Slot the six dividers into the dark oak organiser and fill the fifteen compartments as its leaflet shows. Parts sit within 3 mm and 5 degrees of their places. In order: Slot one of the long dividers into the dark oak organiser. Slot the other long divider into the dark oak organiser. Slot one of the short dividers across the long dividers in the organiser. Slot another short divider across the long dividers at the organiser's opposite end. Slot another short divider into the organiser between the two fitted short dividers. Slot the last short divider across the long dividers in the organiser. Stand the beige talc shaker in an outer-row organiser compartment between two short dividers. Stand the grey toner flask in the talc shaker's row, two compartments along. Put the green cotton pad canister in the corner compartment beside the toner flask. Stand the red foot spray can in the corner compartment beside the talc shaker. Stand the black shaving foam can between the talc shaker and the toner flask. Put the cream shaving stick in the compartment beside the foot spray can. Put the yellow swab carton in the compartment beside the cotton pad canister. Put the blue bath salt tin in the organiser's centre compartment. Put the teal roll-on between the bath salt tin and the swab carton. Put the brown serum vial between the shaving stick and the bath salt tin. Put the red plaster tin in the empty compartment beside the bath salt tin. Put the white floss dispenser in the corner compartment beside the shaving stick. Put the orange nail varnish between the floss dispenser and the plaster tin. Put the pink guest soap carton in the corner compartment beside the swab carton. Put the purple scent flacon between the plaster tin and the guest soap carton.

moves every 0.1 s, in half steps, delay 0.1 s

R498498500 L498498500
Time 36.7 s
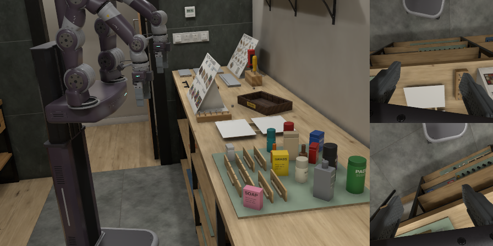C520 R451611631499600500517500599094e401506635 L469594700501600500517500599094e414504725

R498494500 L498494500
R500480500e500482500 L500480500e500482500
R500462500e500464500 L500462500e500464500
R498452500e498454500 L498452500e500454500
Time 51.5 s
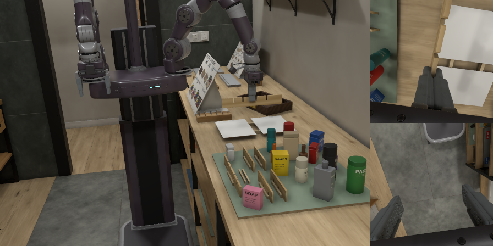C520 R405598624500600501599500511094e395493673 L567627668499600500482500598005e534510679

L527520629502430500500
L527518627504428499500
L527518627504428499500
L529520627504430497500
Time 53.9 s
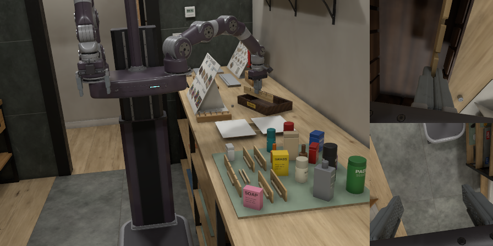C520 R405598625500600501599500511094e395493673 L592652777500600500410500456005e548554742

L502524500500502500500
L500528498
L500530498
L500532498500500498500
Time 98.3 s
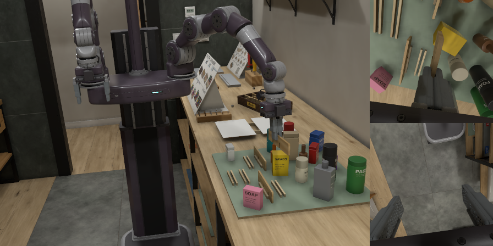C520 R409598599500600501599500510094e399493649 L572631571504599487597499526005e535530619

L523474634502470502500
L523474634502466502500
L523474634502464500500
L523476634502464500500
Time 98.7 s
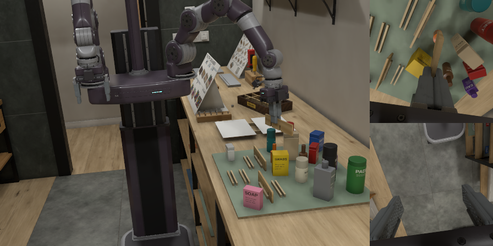C520 R409598600500600501599500510094e399493648 L578626599507599488588500548005e536518635

L523476636502464500500
L523478636502462502500
L523486638502462502500
L523496636502460500500
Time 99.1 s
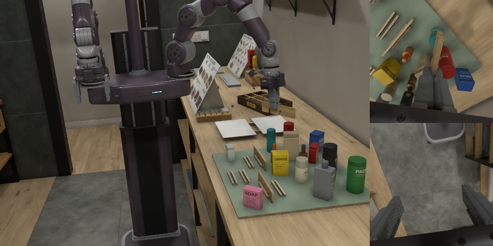C520 R409598600500600501599500510094e399493648 L583622627508599490572501569005e537512650

L523506636502460500500
L523514634502460500500
L523520634502460500500
L523524634502460500500
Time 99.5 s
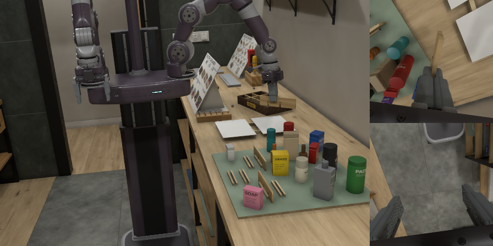C520 R409598600500600501599500510094e399493649 L588625655511599493549501587005e540513664

L523524634504460499500
L521524634504460499500
L521524634502460500500
L521524634502462500500
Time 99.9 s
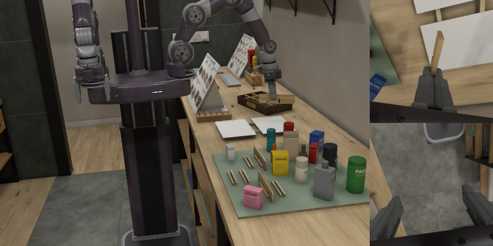C520 R409598600500600501599500510094e399493649 L593631683512599496522501597005e545518679

L522522632504462497500
L523524634504462497500
L523524634502464500500
L523524634502466500500
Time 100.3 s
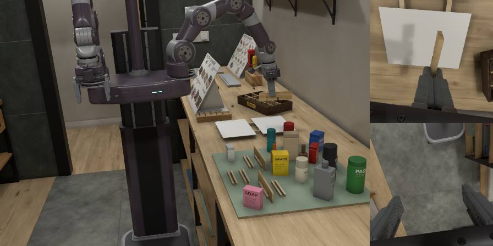C520 R409598600500600501599500510094e399493649 L598636711512599499496501600005e549527694

L520524633502466500500
L520524633504466499500
L522524632504468497500
L522524630504470497500
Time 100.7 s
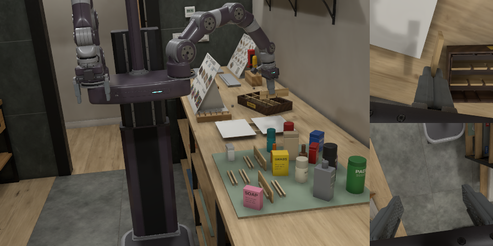C520 R409598600500600501599500510094e399493649 L603641739512599503472501596005e551540709

L520530618502474498500
L516536599502480500500
L510538567504486499500
L505534538504492497500
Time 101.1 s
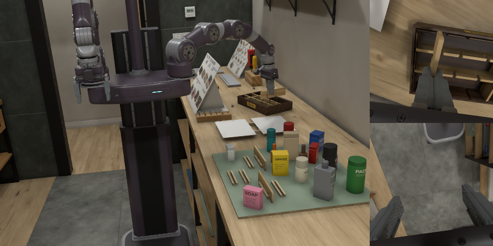C520 R409598600500600501599500510094e399493649 L607649760511599504458501591005e552560719

L501520516
hold
hold
hold
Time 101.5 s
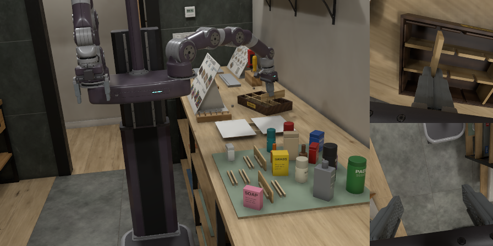C520 R409598600500600501599500510094e399493648 L607652762512599505457500590005e552564720

L498498498
hold
L497498496
hold
L499496496
hold
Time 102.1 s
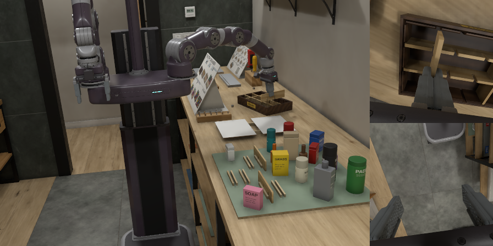C520 R409598600500600501599500510094e399493649 L607652762512599505457500590005e552564720

hold
hold
L495512497
L495524495500498502500
L497534496
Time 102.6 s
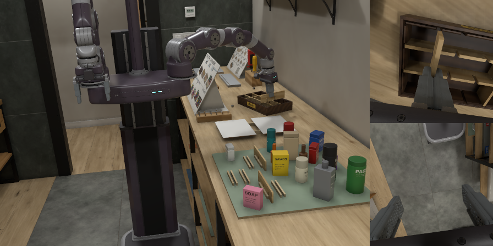C520 R409598600500600501599500510094e399493649 L607654762511599505457500590005e552566720

L497536496502500500500
L497538496
L498534498
L498526498
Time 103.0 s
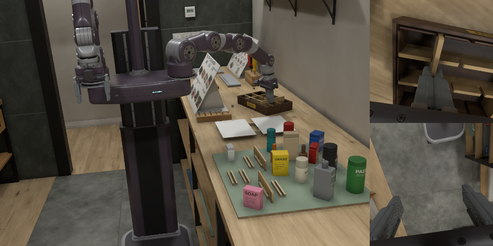C520 R409598600500600501599500510094e399493649 L607663762511599506457499590005e553574719

L498520498
hold
hold
hold
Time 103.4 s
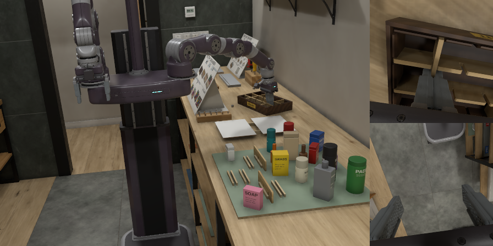C520 R409598600500600501599500510094e399493649 L607665762511599506457499590005e552577719

L497500496500500500521
hold
hold
hold
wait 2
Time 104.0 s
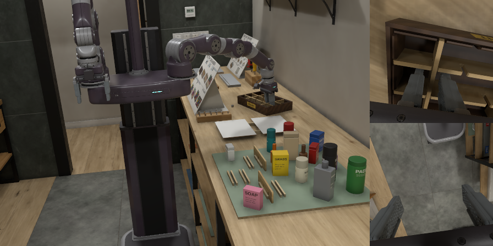C520 R409598600500600501599500510094e399493649 L607666762511599506457499590026e552577719

L500468498
L499442496
L494430479
L485434454
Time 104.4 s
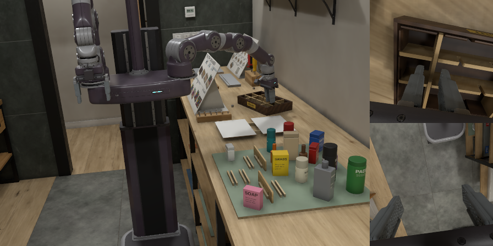C520 R409598600500600501599500510094e399493649 L607657760511599506457499590026e553566719

L478450427
L475468407
L473482397
L470488394
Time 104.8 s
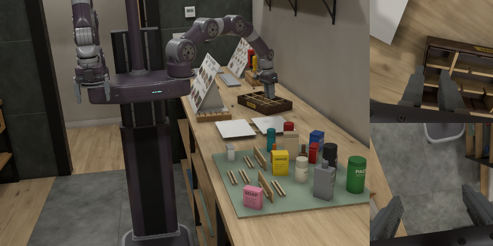C520 R409598600500600501599500510094e399493649 L602649743512599507457499590026e552546710

L470492394
Re500502500 L470494394e505452450
L470494394
L471496396
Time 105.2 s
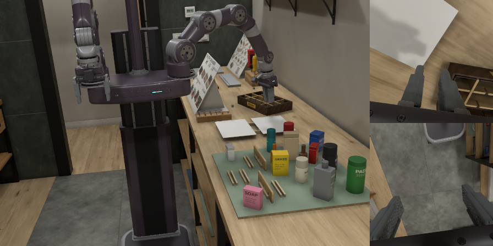C520 R409598600500600501599500510094e399493649 L597648721512599506457499590026e553536699

L472504402
L475512411
L482520434
L486526460
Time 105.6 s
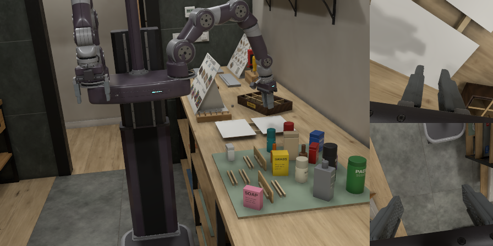C520 R409598600500600501599500510094e399493649 L592651703511599506457499590026e554533689

L492518481
L497506494
hold
hold
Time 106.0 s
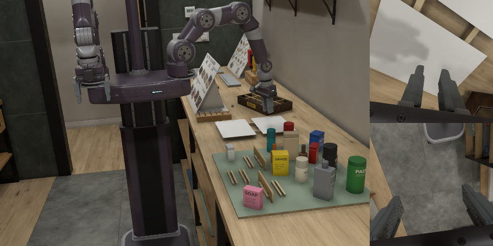C520 R409598600500600501599500510094e399493649 L592653701511599506457500590026e555535688

B501500500
B510500500
B524500499
B537499499
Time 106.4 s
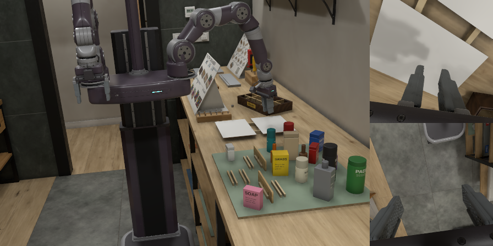C520 R409598597500600500599500510094e400493644 L592653698511599505457500590026e555535684

B540499499
B533499499
B518500499
hold
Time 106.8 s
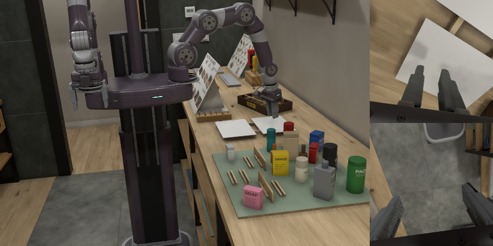C520 R411599579500600502600500510094e401493631 L593653680511599507457499590026e556535670

hold
hold
hold
hold
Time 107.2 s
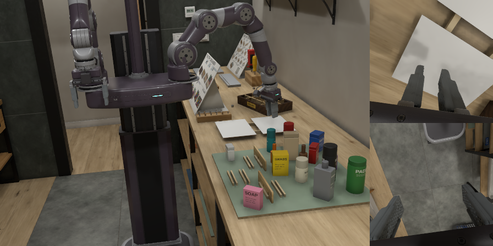C520 R410598584500600500599500510094e401493631 L593653684511599505457500590026e556535670

hold
hold
hold
L500476488500498500500
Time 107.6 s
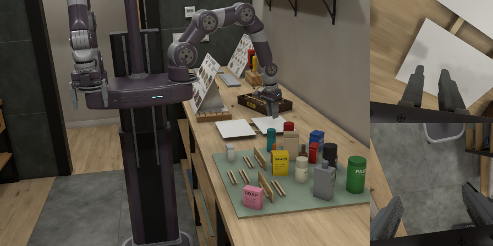C520 R410598582500600501600500510094e401493631 L593653682511599506457500590026e556535670

L504454465500494500500
L506446436500490500500
L506446413498484502500
L502450404498482502500
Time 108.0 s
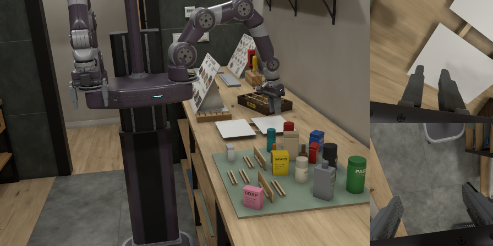C520 R410598582500600501600500510094e401493631 L595643671510599506451500587026e554527661

L500456402498480502500
L494458401498478502500
L489458400496476503500
L483456399496476503500
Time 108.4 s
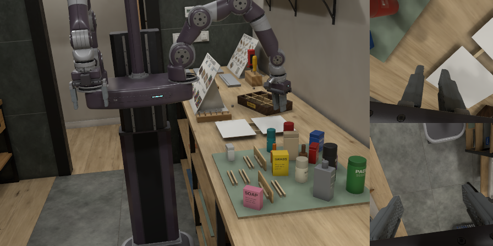C520 R411598582500600501599500510094e401493631 L594634650508599507437500578026e549520648

L479458400496476503500
L475470401496474503500
L473484399496472503500
L469494398496472503500
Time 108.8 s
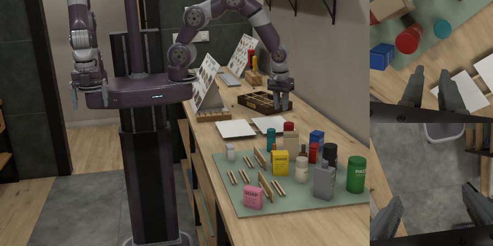C520 R410598582500600501600500510094e401493631 L590628629506600507424500565026e545517637

L464500397496470503500
L463508399496470501500
L461512400496470501500
L459516400494470501500
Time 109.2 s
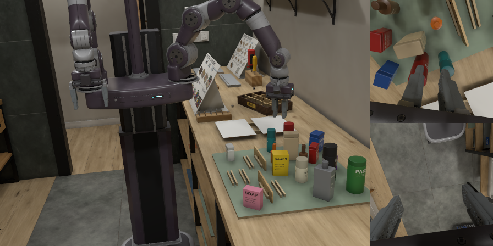C520 R411598582500600501599500510094e401493631 L582630607503600506412500547026e542519625

L457516400494472501500
L457516400494472501500
L457516400496472501500
L457518400496472501500
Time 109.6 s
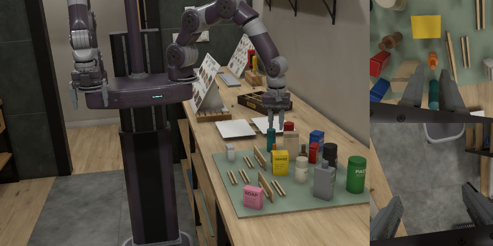C520 R410598582500600501599500510094e401493631 L574633586502600504404501527026e538524613

L457518402496472501500
L457518402494474501500
L459516400494474499500
L461516402496476499500
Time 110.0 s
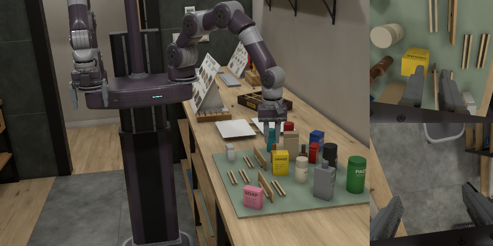C520 R410598582500600501599500510094e401493631 L566637565501600502400501508026e534531601

L465518401496478501500
L468526408496480501500
L472532418496482499500
L481534441496488499500
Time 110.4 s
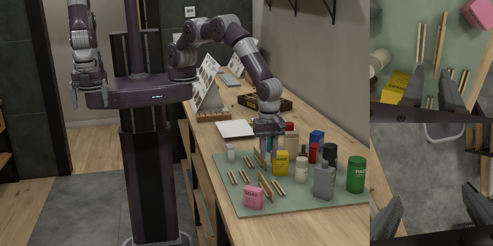C520 R410598582500600501599500510094e401493632 L559643545501600501400501493026e530542590

L490532467498494500500
L495520487
hold
hold
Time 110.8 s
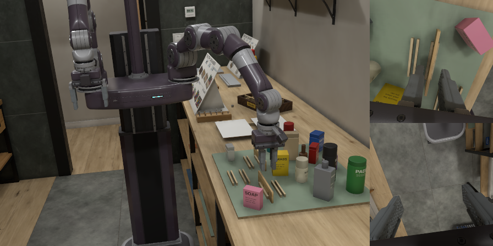C520 R410598582500600501599500510094e401493632 L558647540500600501400501490026e530548587

hold
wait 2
L498498502
L499498504
hold
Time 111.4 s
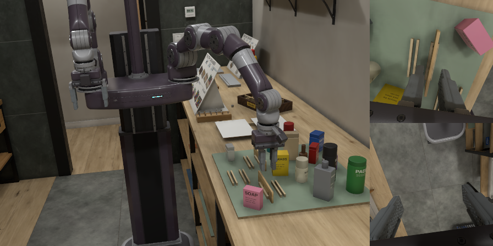C520 R410598582500600501600500510094e401493631 L558647540501600500400501490026e530548587

hold
hold
L496510503498498500500
L496524503
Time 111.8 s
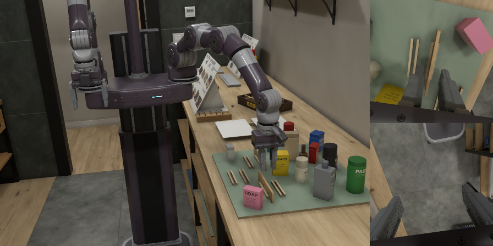C520 R410598582500600501599500510094e401493631 L558648540500600500401500490026e530548587

L496536503498500498500
L496540501
L496542503
L498540502
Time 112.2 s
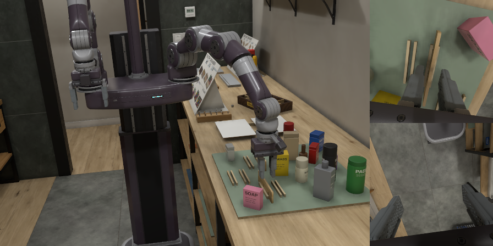C520 R410598582500600501599500510094e401493632 L558657541501600499401501490026e530554586

L498536502
L496530503
L498520500
L498512500
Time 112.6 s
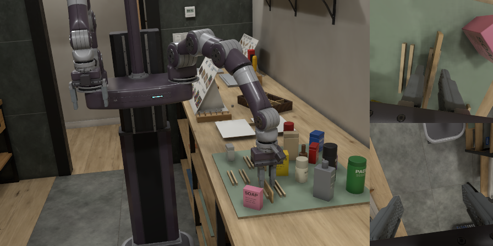C520 R410598582500600501599500510094e401493632 L558664540501600499401501490026e531560585

L498506502
hold
hold
hold
L498498502500500500474
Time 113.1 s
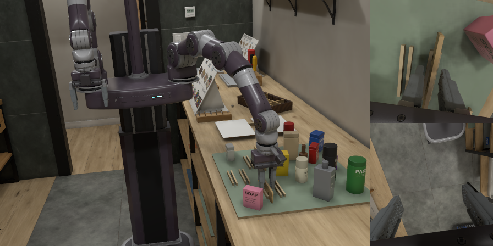C520 R410598582500600501599500510094e401493632 L558665540501600499401501490026e531561585

hold
hold
hold
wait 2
L498472500
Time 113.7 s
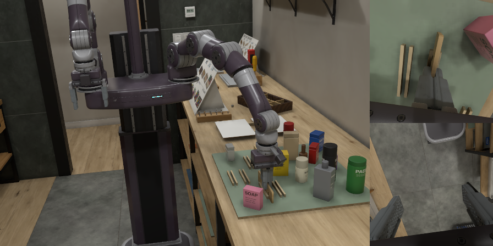C520 R410598582500600501599500510094e401493632 L558665541501600499401501490005e531561585

L498448500
L498446502
L499458504
L499476504
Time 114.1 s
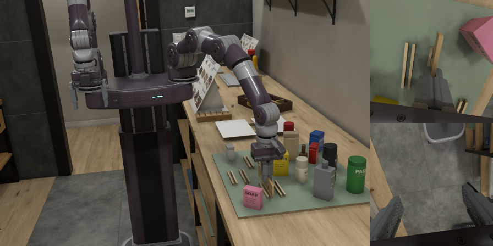C520 R410598582500600501599500510094e401493632 L558656541501600499401501490005e530553586

L498490502
hold
hold
L498498502
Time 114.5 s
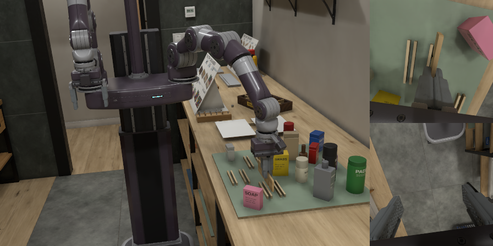C520 R410598582500600501599500510094e401493631 L558654541501600499401501490005e530552587

B493500500
B480500500
B465500500
B453500501
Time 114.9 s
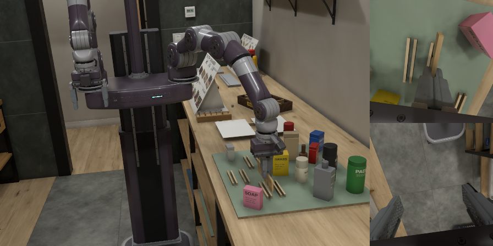C520 R410599586500600502600500510094e400493640 L557655545501600500401501490005e529551595

B444500501
B439501501
B439501500
B442500500
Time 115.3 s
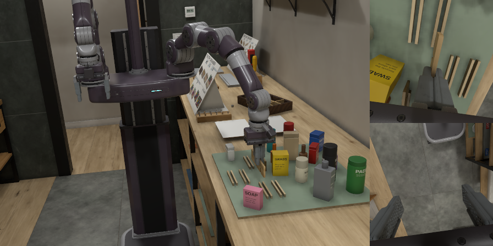C520 R408598612500600501599500510094e397493664 L555654571501600499401501489005e527552619

B450500501
B460500501
B473500500
B487500500
